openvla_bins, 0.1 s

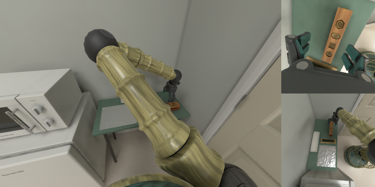R 241 23 821, 3 62 78, 22 76 -61, 100. Head -31 35. Camera 1377, 0 -82 -58

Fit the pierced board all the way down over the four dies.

128 128 128 128 128 128 227 128 128
